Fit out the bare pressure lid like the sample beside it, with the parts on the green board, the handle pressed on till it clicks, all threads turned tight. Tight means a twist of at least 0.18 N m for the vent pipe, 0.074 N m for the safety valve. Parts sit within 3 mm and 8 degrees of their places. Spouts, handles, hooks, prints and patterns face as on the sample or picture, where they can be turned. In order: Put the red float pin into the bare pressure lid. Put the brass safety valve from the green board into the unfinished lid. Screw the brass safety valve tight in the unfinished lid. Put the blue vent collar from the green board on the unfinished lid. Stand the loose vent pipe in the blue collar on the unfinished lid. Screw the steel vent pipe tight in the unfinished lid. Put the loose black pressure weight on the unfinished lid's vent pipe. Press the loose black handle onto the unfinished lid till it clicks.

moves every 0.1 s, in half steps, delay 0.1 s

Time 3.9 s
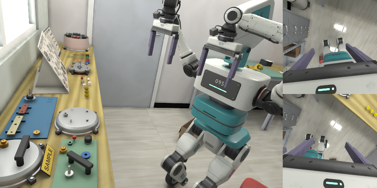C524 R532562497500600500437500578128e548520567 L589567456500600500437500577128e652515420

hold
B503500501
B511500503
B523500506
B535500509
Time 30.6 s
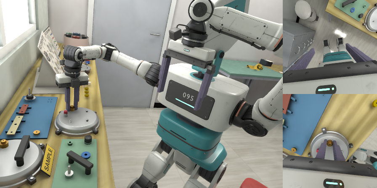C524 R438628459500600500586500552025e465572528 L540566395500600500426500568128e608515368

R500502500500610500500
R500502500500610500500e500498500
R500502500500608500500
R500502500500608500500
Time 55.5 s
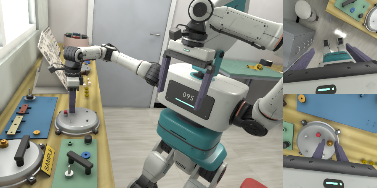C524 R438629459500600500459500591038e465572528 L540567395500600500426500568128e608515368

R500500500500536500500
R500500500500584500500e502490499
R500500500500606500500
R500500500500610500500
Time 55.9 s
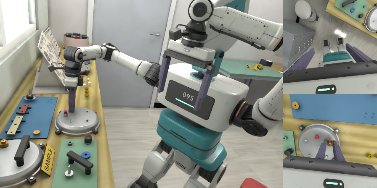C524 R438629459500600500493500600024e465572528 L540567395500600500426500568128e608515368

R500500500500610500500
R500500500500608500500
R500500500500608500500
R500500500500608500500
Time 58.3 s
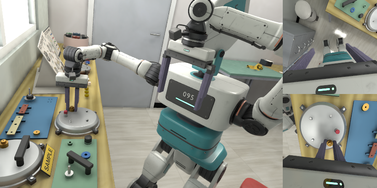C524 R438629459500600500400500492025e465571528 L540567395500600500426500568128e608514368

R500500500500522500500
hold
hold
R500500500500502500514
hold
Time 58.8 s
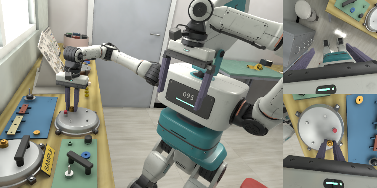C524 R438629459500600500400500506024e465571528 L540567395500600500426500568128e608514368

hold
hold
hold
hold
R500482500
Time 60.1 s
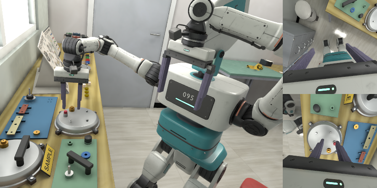C524 R443616441500600500403500477048e461559513 L540567395500600500426500568128e608515368

R551510428497462499500e494476442
R552508430499462498500e496480441
R552508430500462500500
R547510428498464501500
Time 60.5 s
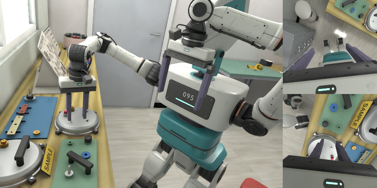C524 R454618425500600500413500450048e459554500 L540567395500600500426500568128e608515368

R543510425497464499500
R539510424499462498500
R539512424500464500500
R534514433498468501500
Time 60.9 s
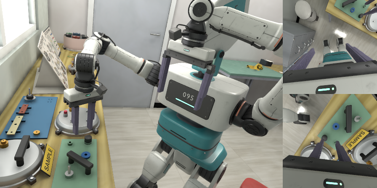C524 R463620409500600500431501428048e459552483 L540566395500600500426500568128e608515368

R528516446498474501500
R516518466497482499500
R510516481497490499500
R503510492498496501500
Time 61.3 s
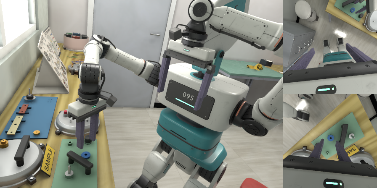C524 R470624397500600500447500415048e461553471 L540567395500600500426500568128e608515368

hold
R500500500500500500500
hold
R498502501
R498514501
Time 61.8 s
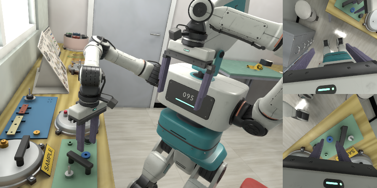C524 R470625396500600500448500414048e461553471 L540567395500600500426500568128e608515368

R501530502
R501542502e497510497
R500544500
R500538500
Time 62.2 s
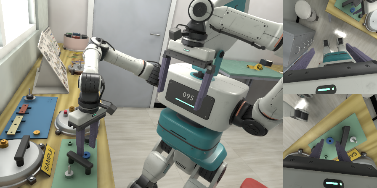C524 R470632396500600500448500414048e460555470 L540566395500600500426500568128e608515368

R500528500
R500514500
hold
hold
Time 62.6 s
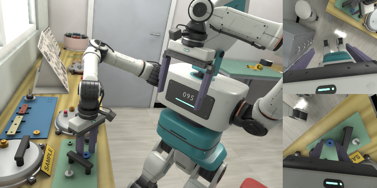C524 R470637396500600500448500414048e459557470 L540567395500600500426500568128e608515368

R500500500500500500482
hold
hold
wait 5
R500500500500500500497
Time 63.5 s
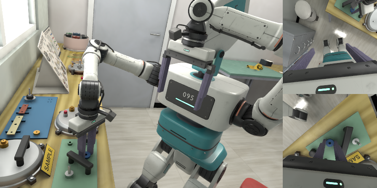C524 R470637396500600500448500414032e459558470 L540567395500600500426500568128e608515368

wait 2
R499484503
R496466506500498500500
R485454521500488500500
R474454538500478500500
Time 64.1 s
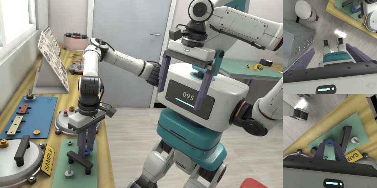C524 R469632397500600500450500414032e460556471 L540567395500600500426500568128e608515368

R467462552500470500500
R463470558500464500500
R459480559502462499500
R458484562502464499500
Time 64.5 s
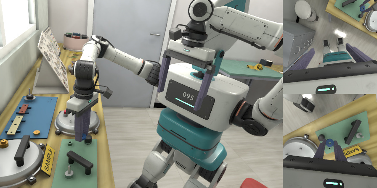C524 R462624409500600499472499404032e458555482 L540567395500600500426500568128e608515368

R458488562500464500500
R458490562501464502500
R458492562501464502500e503508557
R458494562502464499500
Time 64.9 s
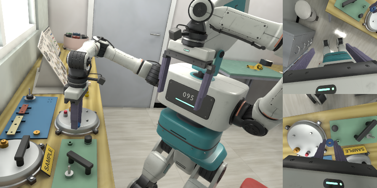C524 R453622422500600500498500400032e457558496 L540567395500600500426500568128e608515368

R463496558502466499500
R468502549500472500500
R478508532500480500500
R488512518501490502500
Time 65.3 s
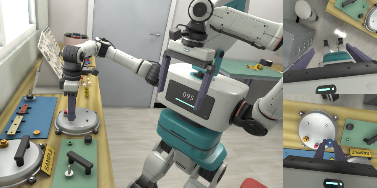C524 R445622434501600499521499402032e458562507 L540567395500600500426500568128e608515368

R494508507501496502500
hold
hold
hold
R500504500
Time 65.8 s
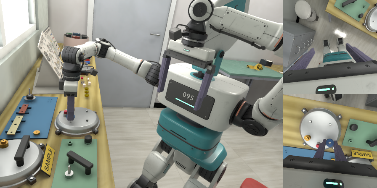C524 R444623435500600500525500403032e458563509 L540567395500600500426500568128e608515368

R500508500
R500514500
R500518500
R500518500
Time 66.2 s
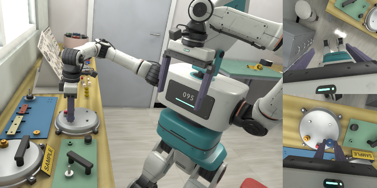C524 R444625435500600500525500403032e458563509 L540567395500600500426500568128e608515368

R500518500
R500514500
R500512500
hold
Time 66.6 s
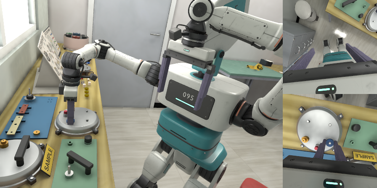C524 R444628435500600500525500403031e458565509 L540567395500600500426500568128e608515368

hold
hold
R500500500502500499514
hold
hold
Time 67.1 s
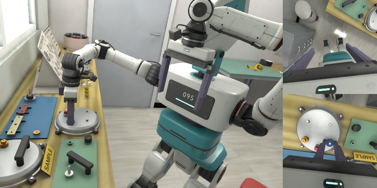C524 R444629435500600500524500403031e458565509 L540567395500600500426500568128e608515368

hold
hold
hold
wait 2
R501482497
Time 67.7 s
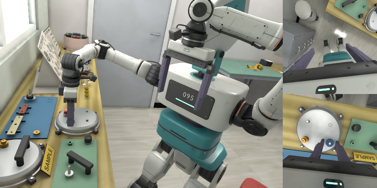C524 R444629435500600501525500403045e458565508 L540567395500600500426500568128e608515368

R503466490500498500496
R510458466500488500500
R516460442500474500500
R522472425500466500500e498468430
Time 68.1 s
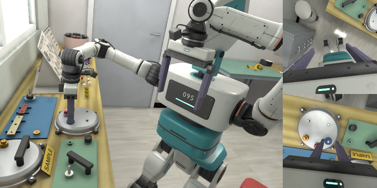C524 R445623432500600500528500404045e458562505 L540566395500600500426500568128e608515368

R525488417498464501500
R525496412498462501500
R524502413500462500500
R524506415500462500500
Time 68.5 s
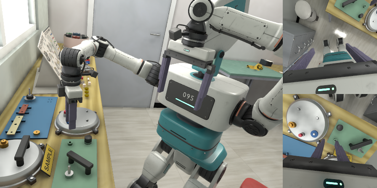C524 R450619414500600501553500415041e457557489 L540566395500600500426500568128e608515368

R526506414498462501500
R526504414498462501500
R525504412498464501500
R524508413498464501500
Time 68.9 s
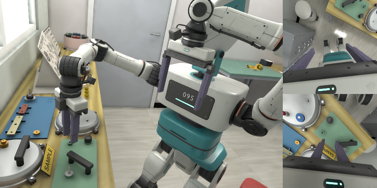C524 R456620396500600501575501434041e460557470 L540566395500600500426500568128e608515368

R523510418498464501500
R521512427498466501500
R517512440498472501500
R512514461498482501500
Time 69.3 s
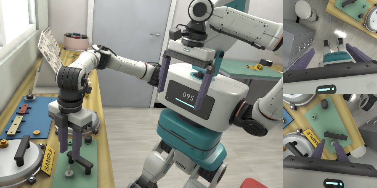C524 R461622378500600501590500456041e466559452 L540567395500600500426500568128e608515368

R506514478498490501500
R501510491
hold
R500500500500500500500
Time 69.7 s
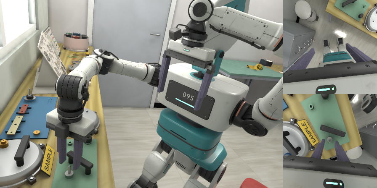C524 R462625372500600500594500465041e469561447 L540567395500600500426500568128e608515368

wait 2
R499514503
R499530503
R498542501
R500544500
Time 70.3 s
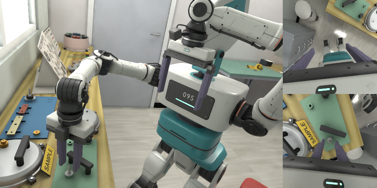C524 R462628372500600500594500465041e468563447 L540567395500600500426500568128e608515368

R500538500e496510501
R500528500
R500516500
hold
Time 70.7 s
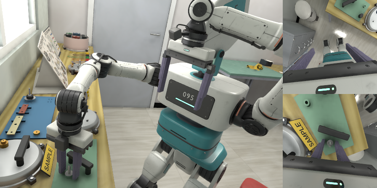C524 R462636372500600500594500465041e467565447 L540566395500600500426500568128e608514368

hold
R500498500500500500482
hold
hold
hold
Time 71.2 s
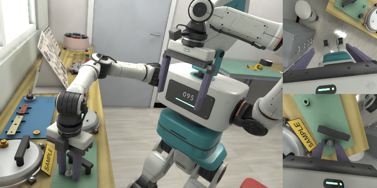C524 R462637372500600500594500465041e467566447 L540567395500600500426500568128e608514368

hold
R500500500500500500496
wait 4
R500482500
R499462503500498500500
